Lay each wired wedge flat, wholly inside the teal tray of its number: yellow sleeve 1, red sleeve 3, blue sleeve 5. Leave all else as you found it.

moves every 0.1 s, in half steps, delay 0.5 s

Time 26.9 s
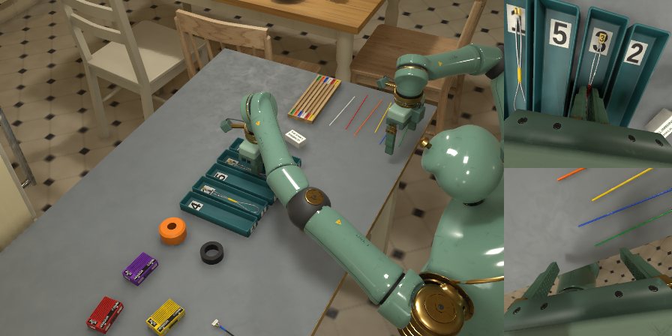C545 R586750525500600499564501577110e652712552 L490759508492600505550500586008e520720439

L540448446499502496516
L552472425
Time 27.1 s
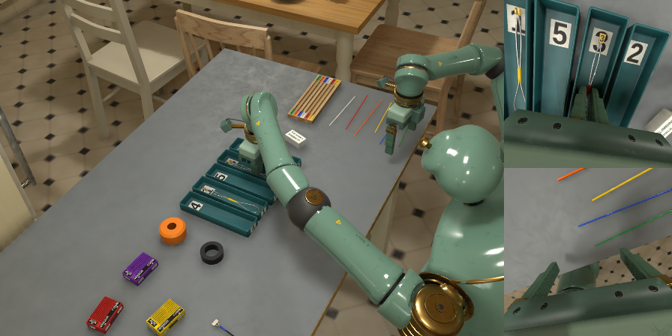C545 R586750525500600499564501577110e652712552 L490759508492600505550500586008e520720439

L564496416497502497500
L569508410496504495500
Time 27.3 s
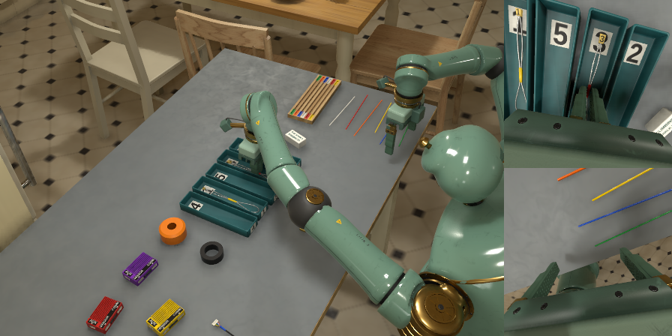C545 R586750525500600499564501577110e652712552 L490757508493600505550500586008e522719440

L568510408496504493500
R499498498502500499500 L568508408496502493500
